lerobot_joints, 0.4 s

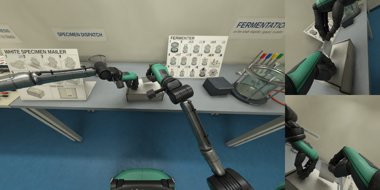R joints 17 12 -22 123 6 -44 17, 554 -32 998, 64 36 -68, 68 17 72, 0, tips 15 39 124, 21 50 125, 4 50 124, -12 47 122, -28 49 109. L joints 96 46 -102 99 82 -29 6, 557 49 904, 12 -15 -98, -61 77 -19, 0, tips 15 -45 122, 21 -53 125, 4 -50 125, -13 -51 122, -27 -53 109. Torso joints 244. Base. Head 0 40. Camera 138 0 1295, 68 0 -73, 0 -100 0
{"right_j1.pos": 16.5, "right_j2.pos": 11.7, "right_j3.pos": -21.6, "right_j4.pos": 123.2, "right_j5.pos": 6.5, "right_j6.pos": -43.6, "right_j7.pos": 16.9, "right_grip.pos": 0, "right_thumb_x.pos": 15.1, "right_thumb_y.pos": 39.0, "right_thumb_z.pos": 123.7, "right_index_x.pos": 20.7, "right_index_y.pos": 50.2, "right_index_z.pos": 125.5, "right_middle_x.pos": 4.4, "right_middle_y.pos": 49.8, "right_middle_z.pos": 123.8, "right_ring_x.pos": -12.4, "right_ring_y.pos": 47.1, "right_ring_z.pos": 121.8, "right_little_x.pos": -27.8, "right_little_y.pos": 49.3, "right_little_z.pos": 109.5, "left_j1.pos": 95.7, "left_j2.pos": 45.5, "left_j3.pos": -102.2, "left_j4.pos": 99.4, "left_j5.pos": 81.9, "left_j6.pos": -29.2, "left_j7.pos": 6.2, "left_grip.pos": 0, "left_thumb_x.pos": 14.6, "left_thumb_y.pos": -45.4, "left_thumb_z.pos": 122.5, "left_index_x.pos": 21.1, "left_index_y.pos": -53.1, "left_index_z.pos": 125.2, "left_middle_x.pos": 4.1, "left_middle_y.pos": -49.5, "left_middle_z.pos": 124.6, "left_ring_x.pos": -12.5, "left_ring_y.pos": -51.2, "left_ring_z.pos": 121.7, "left_little_x.pos": -27.3, "left_little_y.pos": -52.8, "left_little_z.pos": 109.1, "t1.pos": 243.8, "forward.pos": 0.0, "left.pos": 0.0, "turn_left.pos": 0.0, "pan.pos": 0.0, "tilt.pos": 40.0}

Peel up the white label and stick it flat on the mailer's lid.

{"right_j1.pos": 10.5, "right_j2.pos": 7.9, "right_j3.pos": -21.3, "right_j4.pos": 120.8, "right_j5.pos": -7.3, "right_j6.pos": -29.6, "right_j7.pos": 30.3, "right_grip.pos": 0, "right_thumb_x.pos": 16.8, "right_thumb_y.pos": 49.2, "right_thumb_z.pos": 120.3, "right_index_x.pos": 20.0, "right_index_y.pos": 43.8, "right_index_z.pos": 123.1, "right_middle_x.pos": 4.5, "right_middle_y.pos": 44.8, "right_middle_z.pos": 120.9, "right_ring_x.pos": -12.4, "right_ring_y.pos": 47.4, "right_ring_z.pos": 121.9, "right_little_x.pos": -27.8, "right_little_y.pos": 49.2, "right_little_z.pos": 109.5, "left_j1.pos": 95.5, "left_j2.pos": 45.4, "left_j3.pos": -102.4, "left_j4.pos": 99.2, "left_j5.pos": 82.0, "left_j6.pos": -29.1, "left_j7.pos": 6.0, "left_grip.pos": 0, "left_thumb_x.pos": 15.8, "left_thumb_y.pos": -55.3, "left_thumb_z.pos": 118.4, "left_index_x.pos": 20.5, "left_index_y.pos": -45.6, "left_index_z.pos": 122.4, "left_middle_x.pos": 4.2, "left_middle_y.pos": -47.1, "left_middle_z.pos": 123.5, "left_ring_x.pos": -12.5, "left_ring_y.pos": -51.1, "left_ring_z.pos": 121.7, "left_little_x.pos": -27.4, "left_little_y.pos": -53.5, "left_little_z.pos": 109.2, "t1.pos": 242.9, "forward.pos": 0.0, "left.pos": 0.0, "turn_left.pos": 0.0, "pan.pos": 0.0, "tilt.pos": 39.9}
